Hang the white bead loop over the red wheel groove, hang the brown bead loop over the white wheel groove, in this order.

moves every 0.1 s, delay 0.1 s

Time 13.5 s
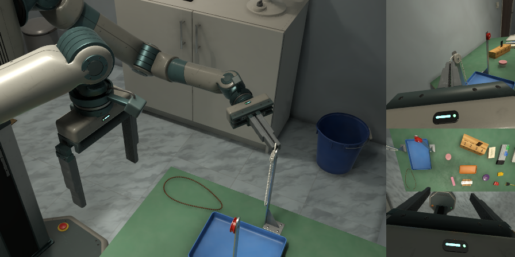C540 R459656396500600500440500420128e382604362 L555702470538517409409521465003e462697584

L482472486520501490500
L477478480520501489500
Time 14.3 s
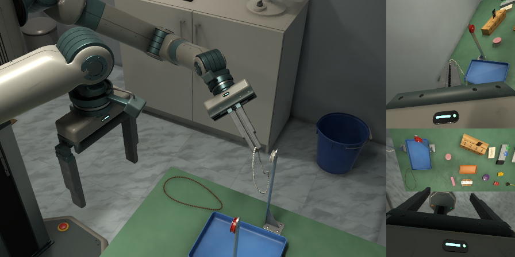C540 R459656396500600500440500420128e383604362 L538694453540549423414550487003e475686578

L470500456522510501500e528487441
L469501452522509501500
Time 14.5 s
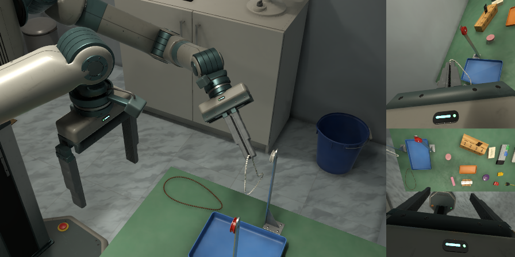C540 R459656396500600500440500420128e383604362 L533694446536559427414551499003e480684569

L468501447521507500500
L469500444521506499500
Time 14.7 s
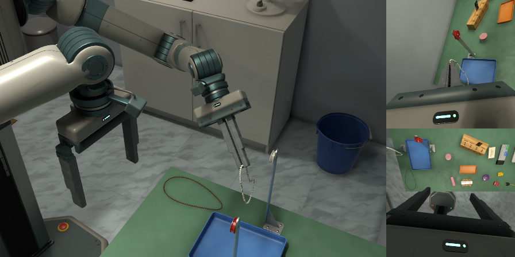C540 R459656396500600500440500420128e383604362 L528694437532567434414550509003e484682557

L470500442520504498500
L472500443519503497500
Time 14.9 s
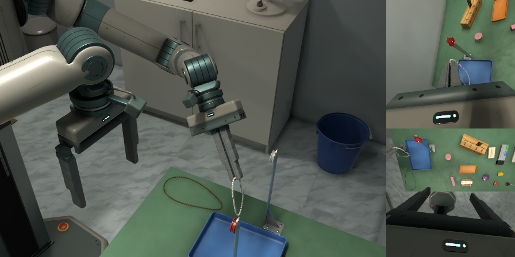C540 R459656396500600500440500420128e383604362 L523695427531574441415550518003e487679543

L474501447516502497500
L478500454513501497500
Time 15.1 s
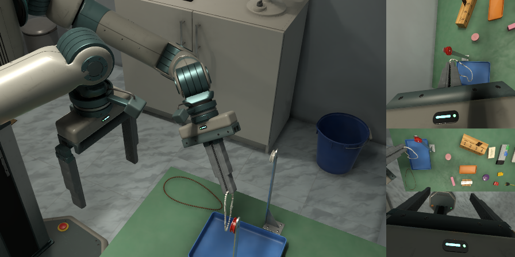C540 R459656396500600500440500420128e382604362 L519695418532580449416549524003e487676530

L483500464510500498500
L488500474507500498500
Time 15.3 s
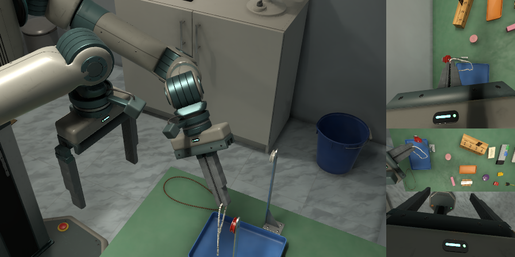C540 R459656395500600500440500420128e382604362 L515695411533582454417548528003e487673520

L493499485
hold
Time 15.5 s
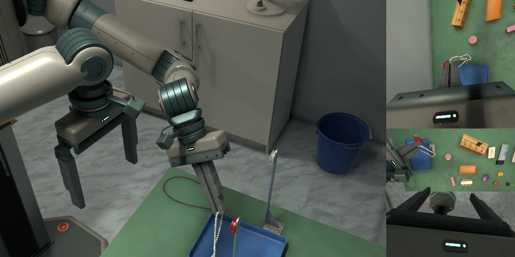C540 R459656395500600500440500420128e382604362 L514696407534584457417548529003e486672515

hold
hold
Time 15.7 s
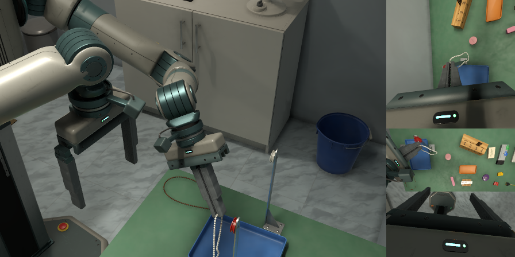C540 R459656396500600500440500420128e382604362 L514695407534584457418548529003e486671515

hold
hold
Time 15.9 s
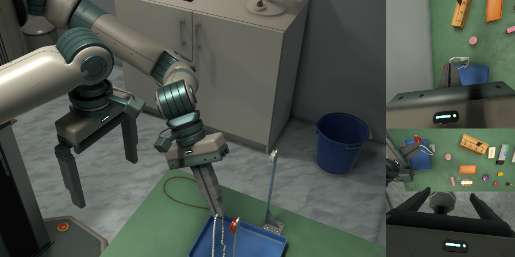C540 R459656396500600500440500420128e382604362 L514695407534584457418548529003e486672515

hold
hold
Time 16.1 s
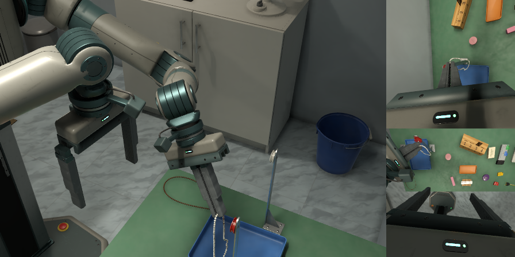C540 R459656396500600500440500420128e382604362 L514695407534584457418548529003e486672515

L499500502
hold
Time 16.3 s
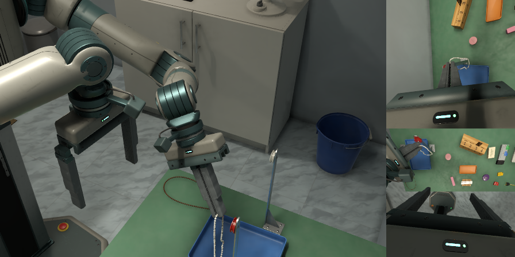C540 R459656395500600500440500420128e382604361 L514696407534584457418548529003e486672515

hold
hold
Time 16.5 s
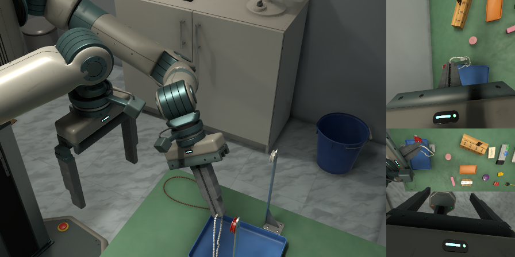C540 R459656396500600500440500420128e382604362 L514696407534584457418548529003e486672515

hold
hold
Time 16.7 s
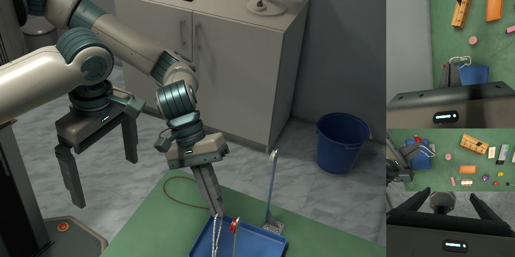C540 R459656396500600500440500420128e382604362 L514696407534584457418548529003e486672515

hold
hold
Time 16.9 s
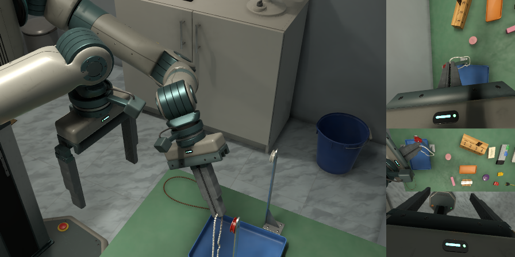C540 R459656396500600500440500420128e382604362 L514696407534584457418548529003e486672515

hold
hold
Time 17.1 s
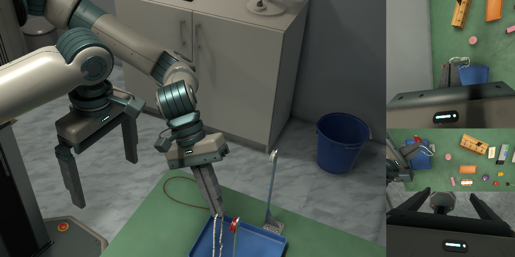C540 R459656396500600500440500420128e382604362 L514696407534584457418548529003e486672515

hold
hold
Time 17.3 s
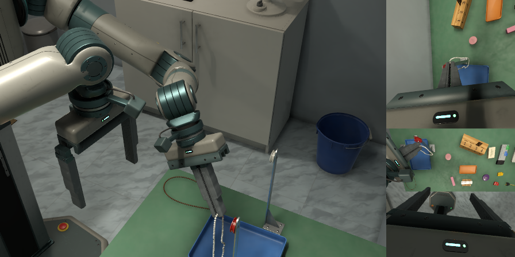C540 R459656396500600500440500420128e382604362 L514696407534584457418548529003e486672515

hold
hold
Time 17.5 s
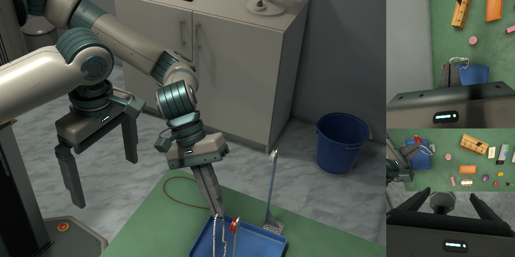C540 R459656396500600500440500420128e382604362 L514696407534584457418548529003e486672515

hold
hold
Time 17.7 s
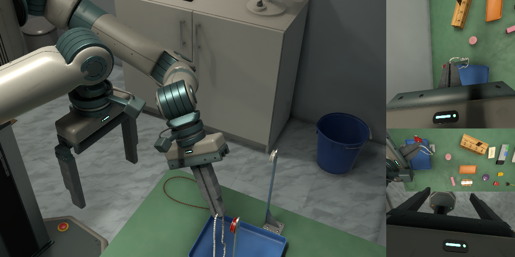C540 R459656396500600500440500420128e382604362 L514696407534584457418548529003e486672515

hold
hold
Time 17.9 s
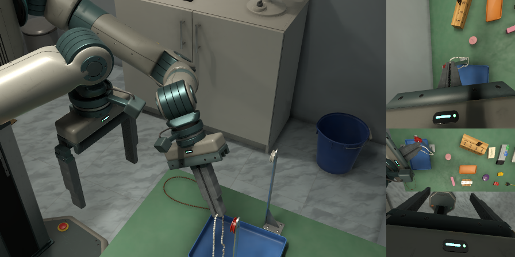C540 R459656396500600500440500420128e382604362 L514696407534584457418548529003e486672515

hold
hold
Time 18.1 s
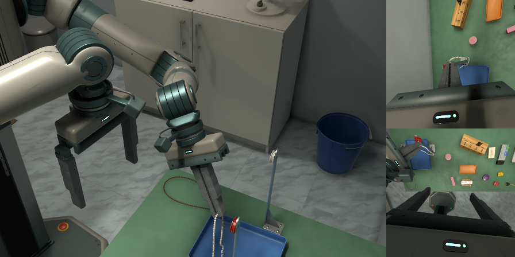C540 R459656396500600500440500420128e382604362 L514696407534584457418548529003e486672515

hold
hold
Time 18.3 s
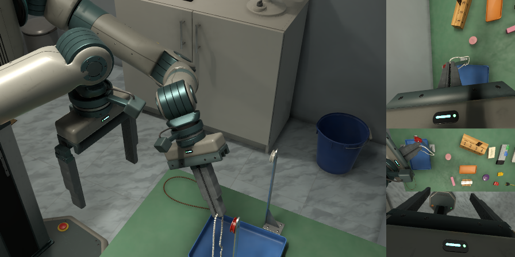C540 R459656396500600500440500420128e382604362 L514696407534584457418548529003e486672515

hold
hold
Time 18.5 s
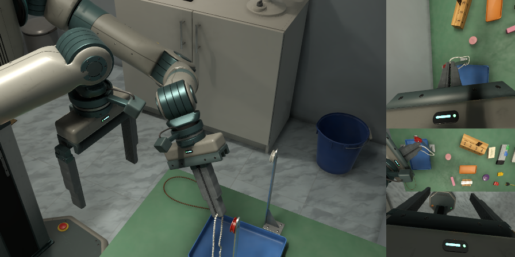C540 R459656396500600500440500420128e382604362 L514696407534584457418548529003e486672515

hold
hold
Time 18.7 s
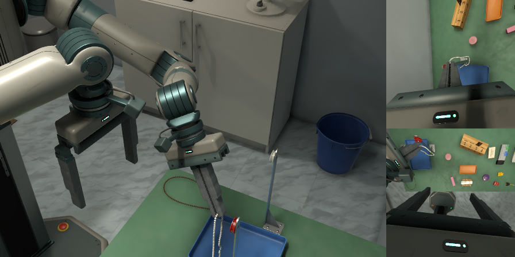C540 R459656396500600500440500420128e382604362 L514696407534584457418548529003e486672515

hold
hold
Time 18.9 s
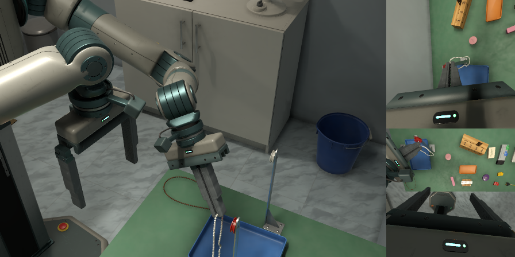C540 R459656396500600500440500420128e382604362 L514696407534584457418548529003e486672515

hold
hold
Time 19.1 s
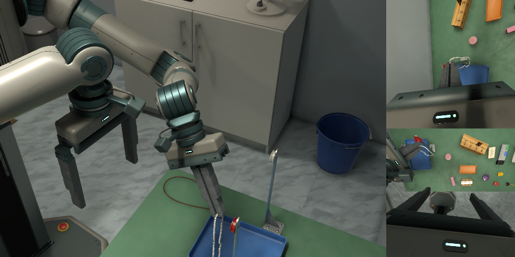C540 R459656396500600500440500420128e382604362 L514696407534584457418548529003e486672515

hold
hold
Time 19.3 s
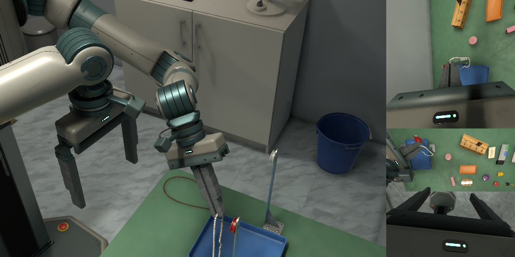C540 R459656396500600500440500420128e382604362 L514696407534584457418548529003e486672515

hold
hold
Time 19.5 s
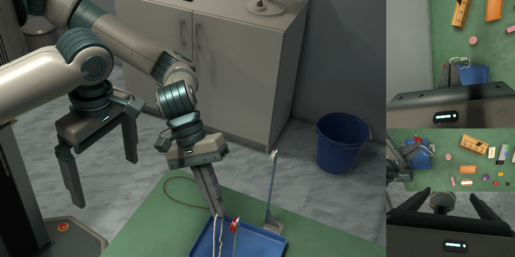C540 R459656396500600500440500420128e382604362 L514696407534584457418548529003e486672515

hold
hold
hold
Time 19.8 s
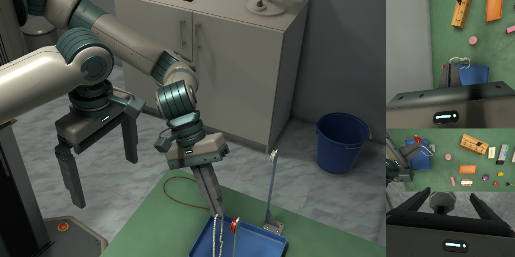C540 R459656396500600500440500420128e382604362 L514696407534584457418548529003e486672515

hold
hold
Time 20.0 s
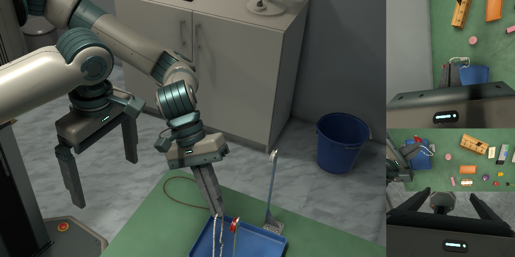C540 R459656396500600500440500420128e382604362 L514696407534584457418548529003e486672515

hold
hold
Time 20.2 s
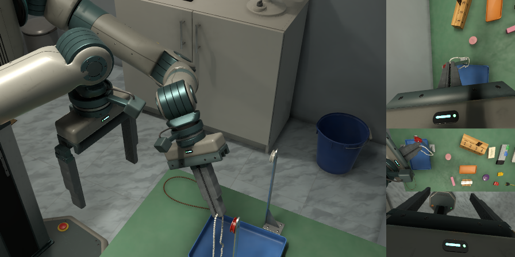C540 R459656396500600500440500420128e382604362 L514696407534584457418548529003e486672515

hold
hold
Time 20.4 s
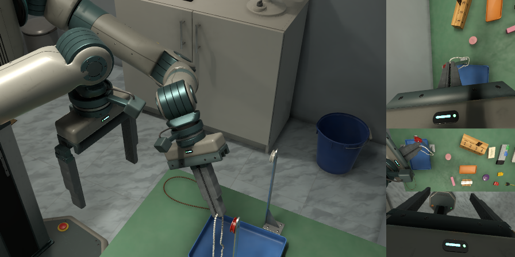C540 R459656396500600500440500420128e382604362 L514696407534584457418548529003e486672515

hold
hold
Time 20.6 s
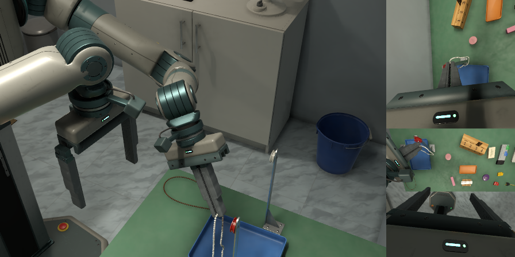C540 R459656396500600500440500420128e382604362 L514696407534584457418548529003e486672515

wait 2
L505499499
L511499497
L517498495
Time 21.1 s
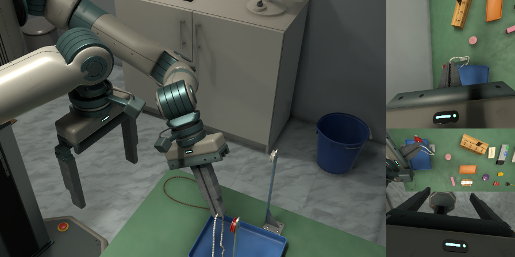C540 R459656396500600500440500420128e382604362 L515696407534584457418548529003e486671514

L519498494
L518498498499501500500
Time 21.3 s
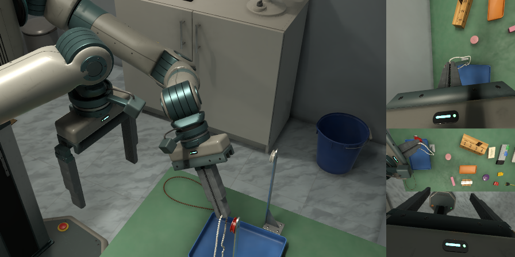C540 R459656396500600500440500420128e382604362 L518696406533584457417548529003e486670513

L515498503497500501500
L513499511494500502500
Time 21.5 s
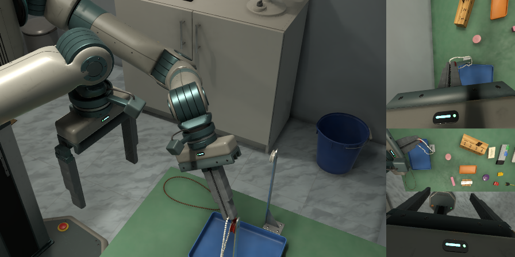C540 R459656395500600500440500420128e382604362 L521696405533584456417548530003e487669514

L511500517492500504500
L510504520491500505500
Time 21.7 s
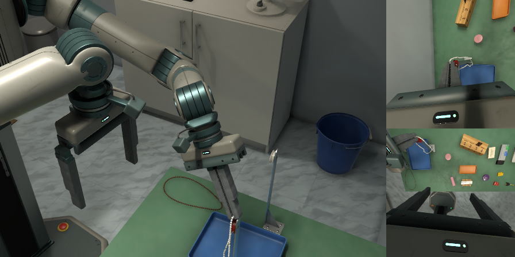C540 R459656395500600500440500420128e382604361 L523696407532583454417548528003e487671518

L508509519490500505500
L507514516490500505500
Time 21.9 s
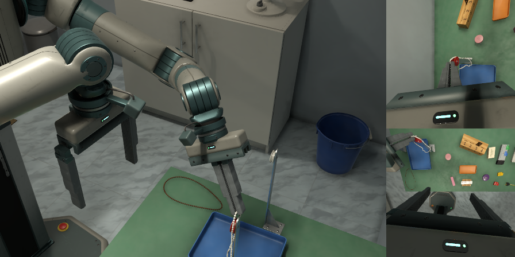C540 R459656396500600500440500420128e382604361 L525697410529581449415547525003e487673523

L505517512490500505500
L503517507491500505500
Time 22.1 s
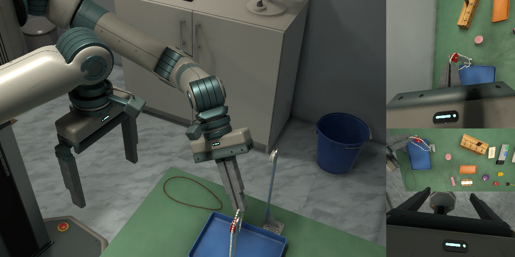C540 R459656396500600500440500420128e382604362 L527699413527579445414545523003e486677528

L501516504493500504500
L499510502495500502500
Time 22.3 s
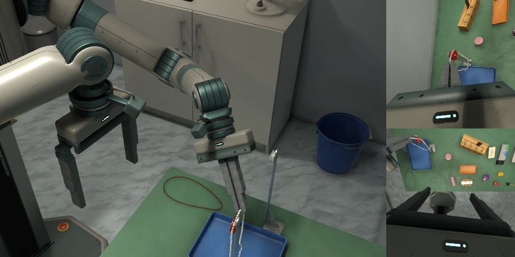C540 R459656396500600500440500420128e382604361 L527702414524577441412544520003e485679531

hold
L499500500
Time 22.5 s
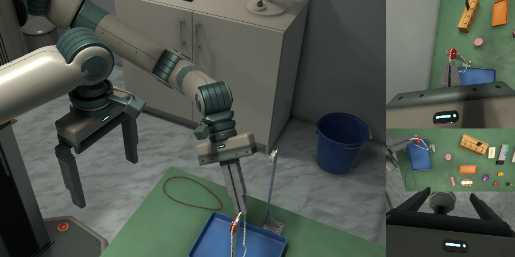C540 R459656396500600500440500420128e382604362 L527704414523575438412543519003e485681532

hold
hold
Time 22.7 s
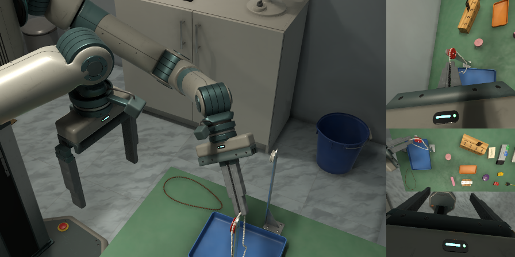C540 R459656396500600500440500420128e382604362 L528704414524575438412543519003e485681532

hold
hold
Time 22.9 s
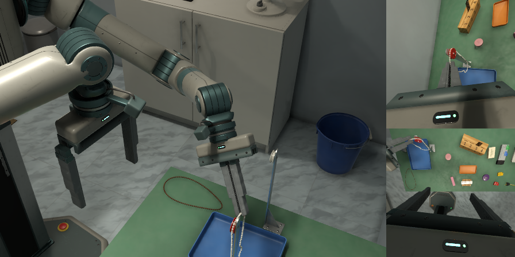C540 R459656396500600500440500420128e382604362 L528705414524575438412543519003e485681532

hold
L498499500
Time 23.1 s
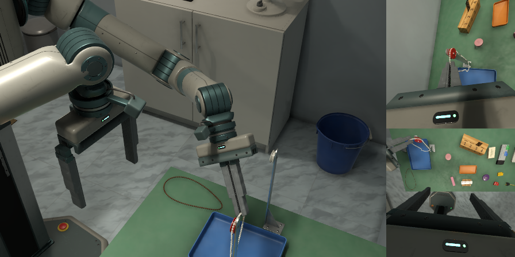C540 R459656396500600500440500420128e382604362 L528705414524575438412543519003e485681532

hold
hold
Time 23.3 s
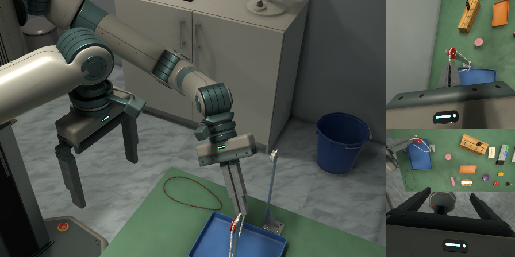C540 R459656396500600500440500420128e382604362 L528705414524575438412543519003e485681532

L498499500
hold
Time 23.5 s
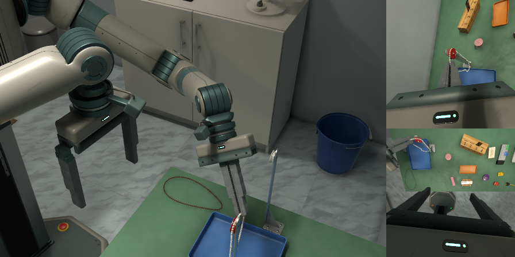C540 R459656396500600500440500420128e382604362 L527705414524575438412543519003e485681532

L498498500500500500521
hold
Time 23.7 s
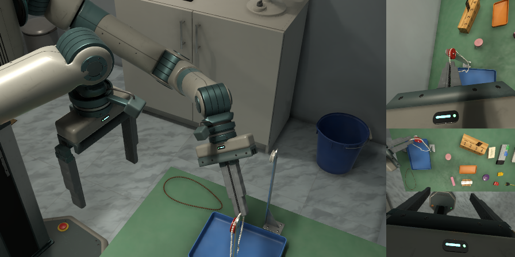C540 R459656396500600500440500420128e382604362 L527705414524575438412543519003e484681532

hold
hold
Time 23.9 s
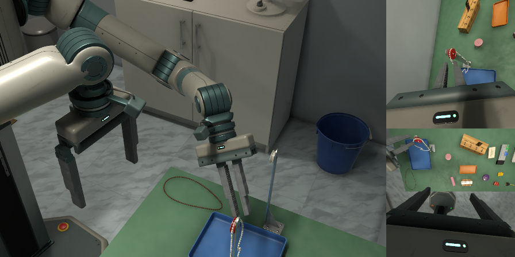C540 R459656396500600500440500420128e382604362 L527705414524575438412543519024e485681532

hold
L498497502
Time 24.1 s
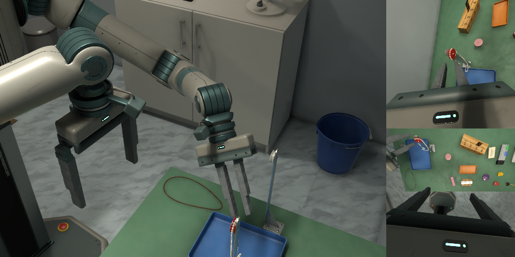C540 R459656396500600500440500420128e382604362 L527704414523575438412543519024e485681532

L496495505
L493492509
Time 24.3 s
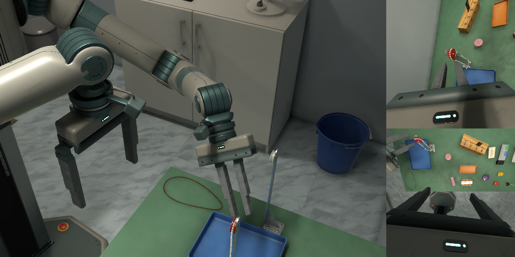C540 R459656396500600500440500420128e382604362 L527704414523575438412543519024e485681532

L489491514
L484491522
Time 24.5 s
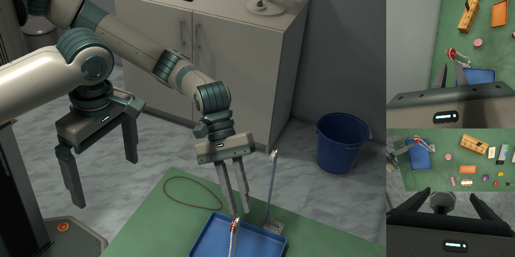C540 R459656396500600500440500420128e382604362 L526703415524575438412543519024e485681534

L480495532501498501500
L481505543504494504500
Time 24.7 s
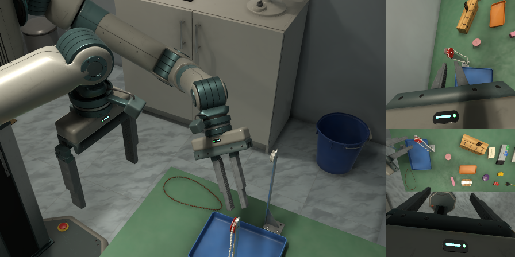C540 R459656396500600500440500420128e382604362 L523702419524575438412543519024e485682539

L486516551506489507500
L492526553509485510500
